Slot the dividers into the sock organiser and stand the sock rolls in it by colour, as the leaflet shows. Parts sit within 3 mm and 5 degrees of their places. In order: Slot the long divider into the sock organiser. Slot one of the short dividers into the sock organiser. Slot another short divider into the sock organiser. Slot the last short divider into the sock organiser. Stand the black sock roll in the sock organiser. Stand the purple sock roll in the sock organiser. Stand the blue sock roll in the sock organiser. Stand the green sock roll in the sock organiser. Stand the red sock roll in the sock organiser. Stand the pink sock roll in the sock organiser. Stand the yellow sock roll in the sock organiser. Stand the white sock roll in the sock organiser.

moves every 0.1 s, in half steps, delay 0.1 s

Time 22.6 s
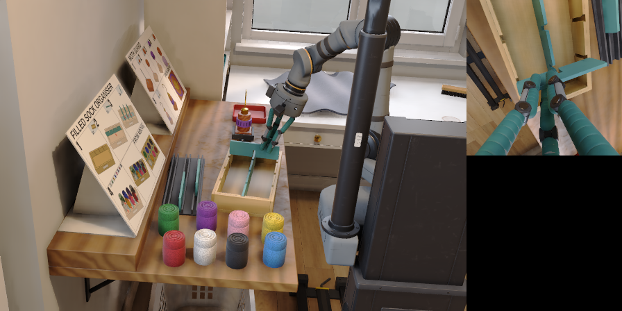C527 R535684633469595505411473463011e595583595

R496522500498498501500
R496530500
R498532501
R497538499
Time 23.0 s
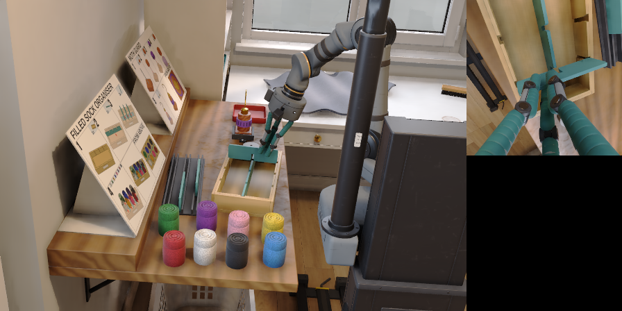C527 R534689633468595504412472463011e592584598

R499544498
R499538498
R500526500
R500512500
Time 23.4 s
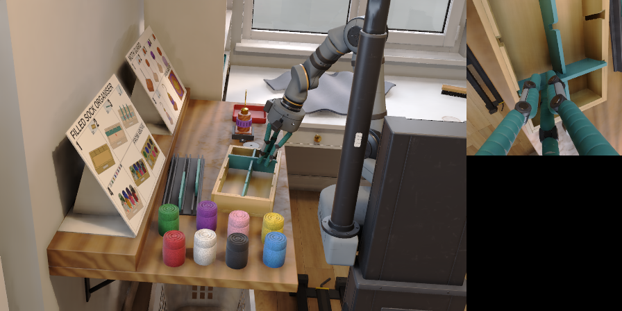C527 R534697633468595504412472462011e589586602

hold
hold
R499502498500500500514
hold
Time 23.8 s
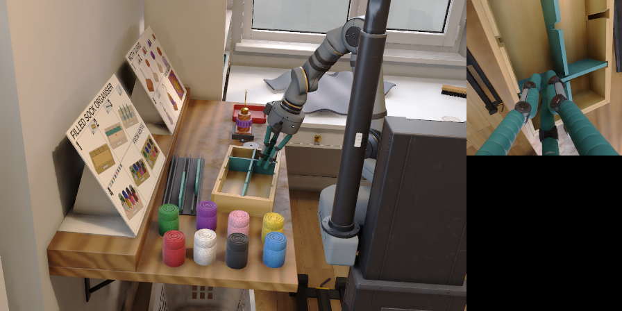C527 R534698633468595504412472463013e589586602

R500500500
hold
hold
R500500500
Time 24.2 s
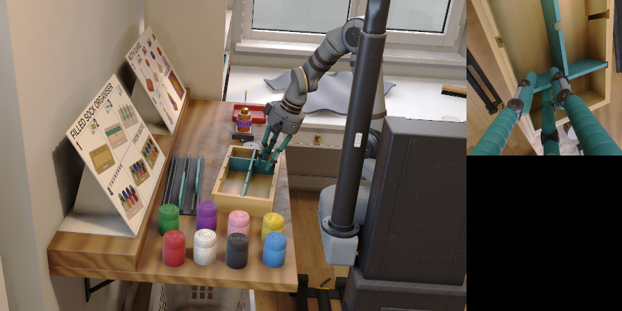C527 R534698633468595504412472463026e589586602

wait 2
R499470498
R496440498
R483430492500512500500
R469440485500526500510
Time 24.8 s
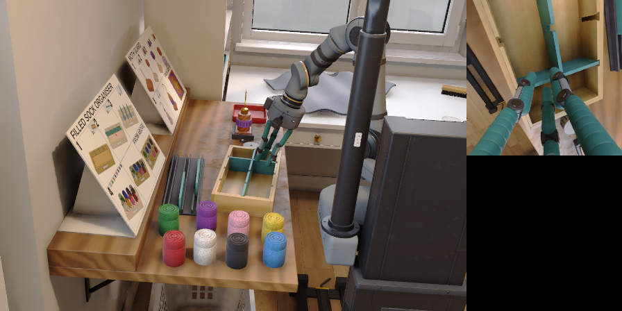C527 R534690633468595504411472463026e592584596

R450462475499540498500
R440482470499550498500
R433494467502556499500
R430498464502558499500
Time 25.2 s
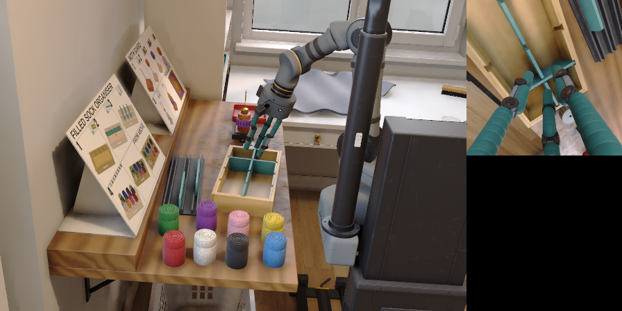C527 R523683627471595513404472493036e584583586

R430500462502556499500
R431500463502556499500
R431498463503558501500
R431498463503558501500
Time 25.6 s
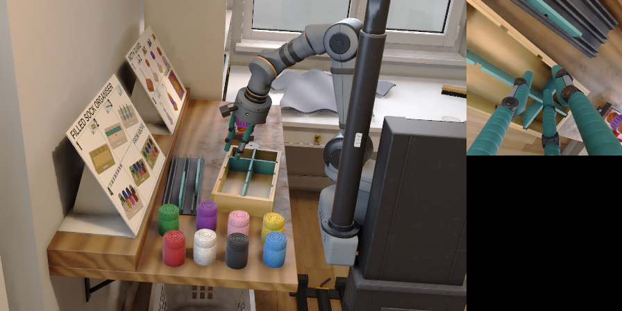C527 R508683619481595523410473534036e566585576

R431500463502556499500
R431502463500556500500
R434502464501556502500
R437506465503552501500
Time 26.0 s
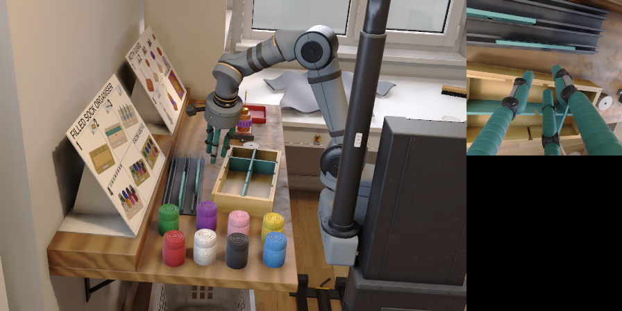C527 R493683611493595529432474568036e548591571

R450516470503536501500
R464526481501518502500
R483518492
R496506498
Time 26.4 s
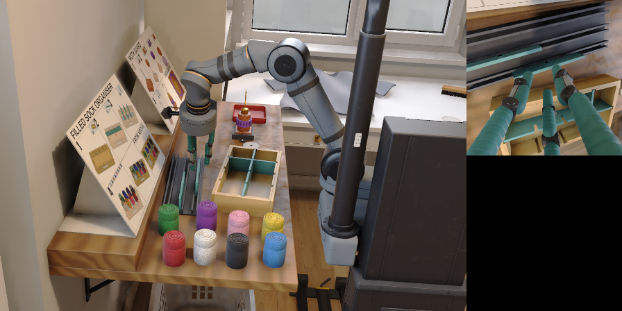C527 R484687605501595531449474582036e537597569

hold
hold
R499520498
R499540498
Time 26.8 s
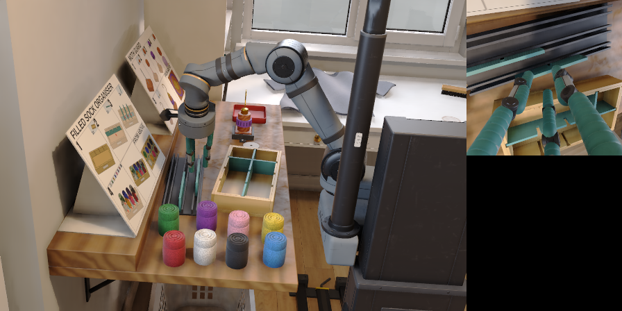C527 R483687605500595531449473582036e537597569

R499546498
R500542500
R502532499
R500524500500500500471
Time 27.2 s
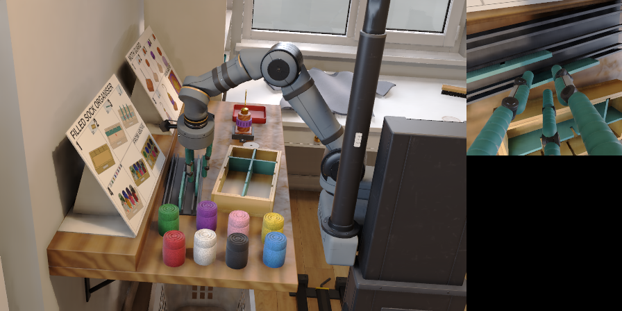C527 R483697605500595531449473582036e534599569

R500512500
R501506502
hold
R500500500
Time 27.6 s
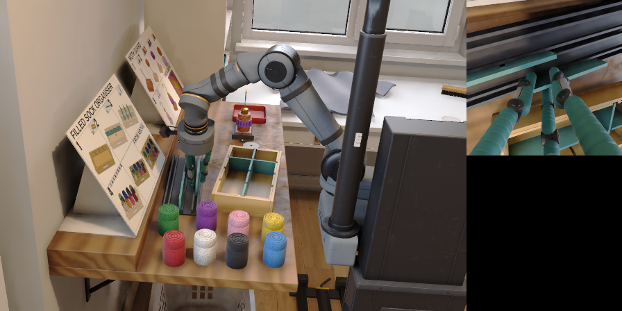C527 R484699605500595531449473582017e533600569

hold
hold
R500468500
R501436502500498500500
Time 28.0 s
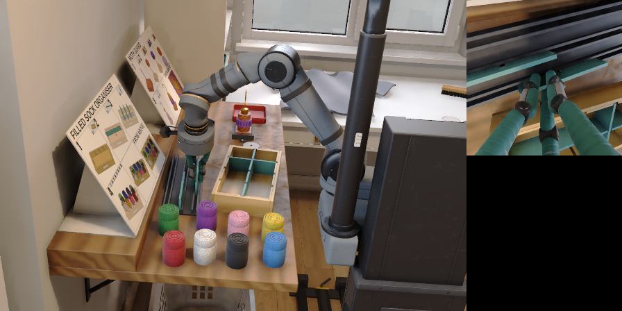C527 R484699605500595531449473582012e534599569

R514418503500494500500
R527422504500488500500
R538446507500470500500
R547472510499452498500
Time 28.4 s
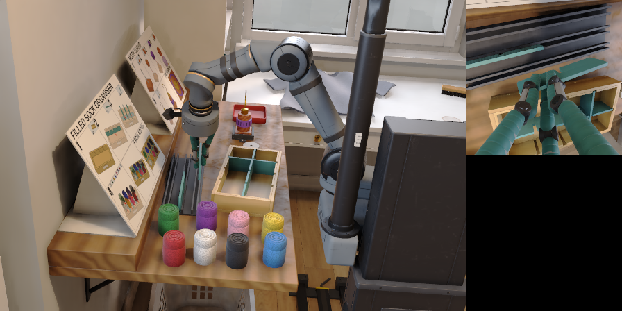C527 R487682605496595531443473577012e546591569

R556490514499444498500
R564498514499442498500
R565500513499442498500e581478507
R565500513499444498500e578484510
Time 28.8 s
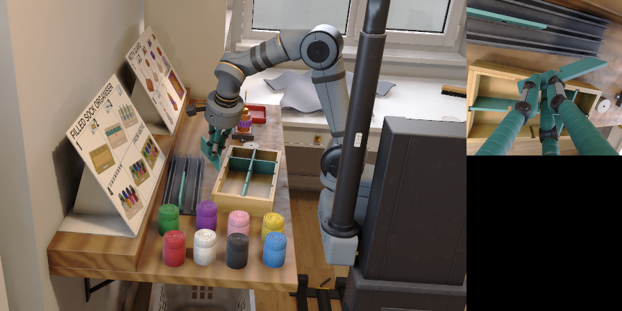C527 R500680608484595527416473547011e564585570

R565500513501444497500e578488518
R566500514501442497500
R568500513498442497500
R567502512496442498500
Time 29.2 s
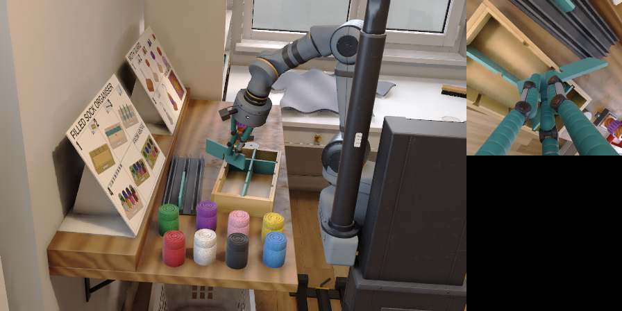C527 R514680611474595519404473507011e582583574

R565502513499442498500
R562504512499446498500
R552514507497462499500
R537522505497478499500
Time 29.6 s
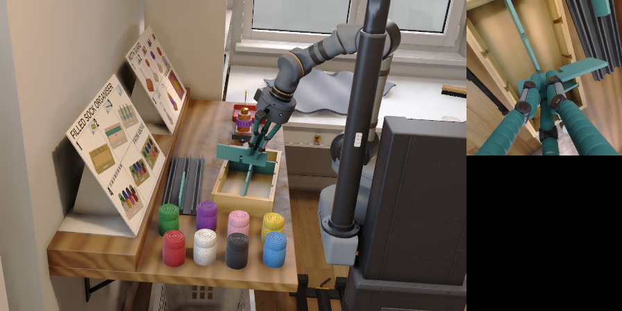C527 R526680614470595509408473471011e593583580

R519516504499490498500
R506506501
hold
hold
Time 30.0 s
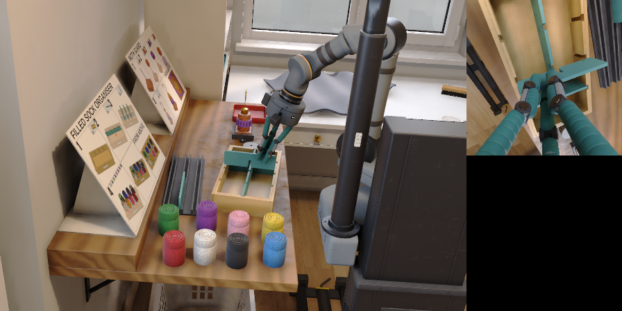C527 R531683615470595504411473463011e596583583

R499510498501500502500
R501518497499498503500
R502522499
R501522502
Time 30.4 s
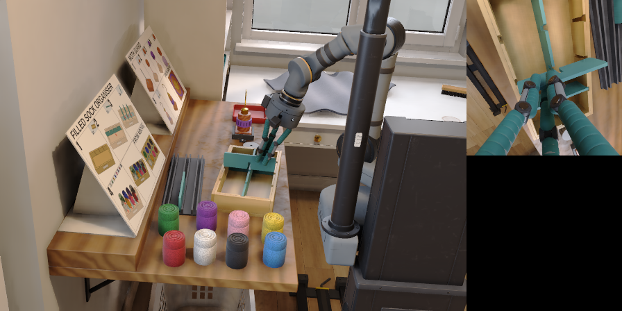C527 R531686614469595504412472462011e595583584

R500528500
R497534499
R497536499
R497534499
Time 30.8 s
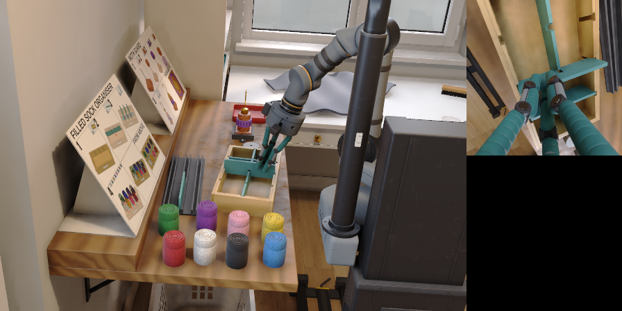C527 R532692614468595504412472462011e592583587

R497528499
R498520501
R500510500
hold
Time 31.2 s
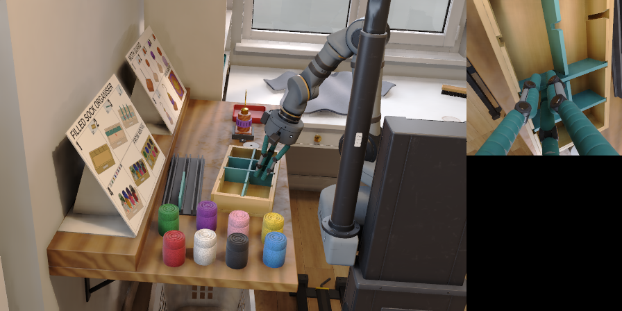C527 R532698614469595504412472462011e588583591

hold
R500502500500500500514
R500500500
hold
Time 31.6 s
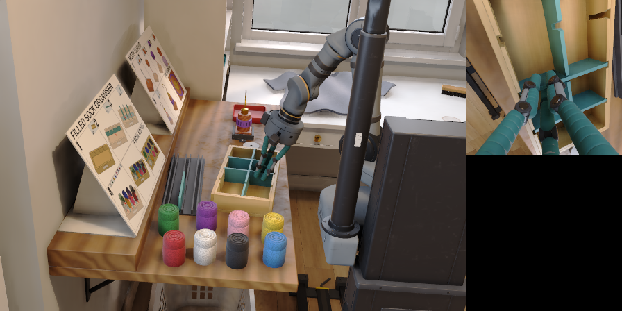C527 R532698614469595504412473462012e588583591

hold
hold
hold
hold
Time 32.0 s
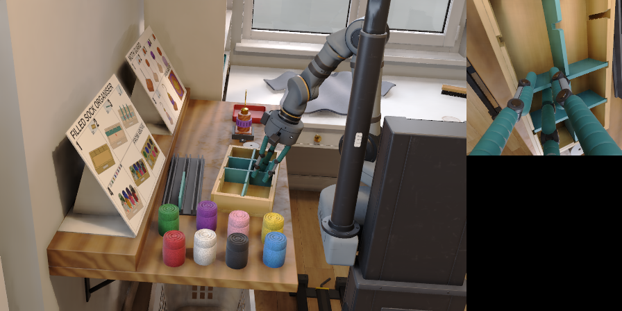C527 R532698614469595504412472462026e588583591

hold
R499470498
R496440498500502500500
R482430490500512500500
R465438482500524500510
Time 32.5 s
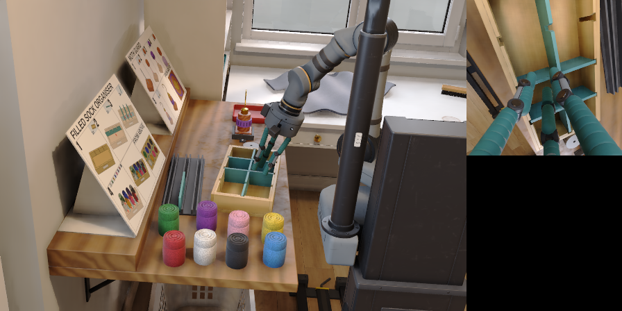C527 R530688613468595505411472465026e593583584

R444462472499540498500
R430484464499552498500
R422496460502556499500
R421498458502556499500
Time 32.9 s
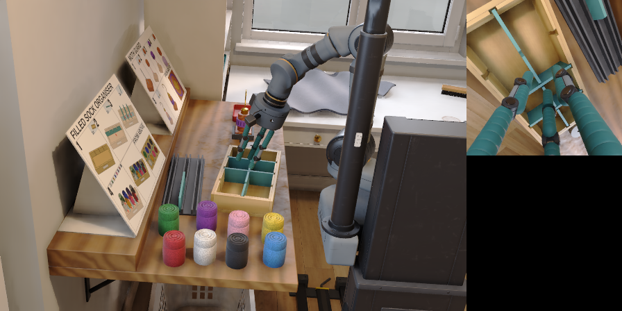C527 R518683608472595513404472493036e587583576

R422498457502558499500
R422500457503558501500
R421500458503556501500
R421500458501556502500
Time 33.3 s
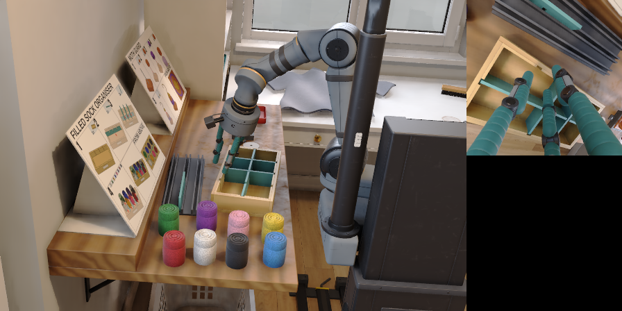C527 R499683597482595525411474538036e562585563

R421500458501556502500
R422500457503556501500
R424500459503556501500
R427504461501552502500
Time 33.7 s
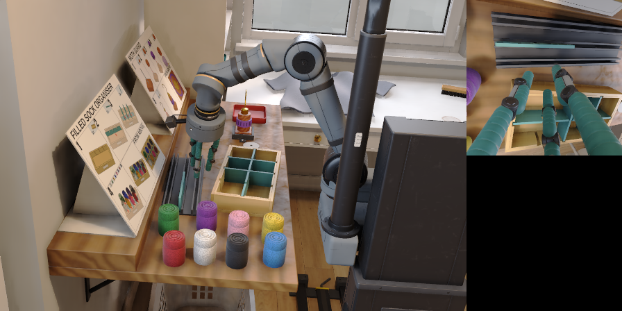C527 R483682588495595530435474572036e541593557

R443518470501536502500
R463528479501518502500
R481518489
hold
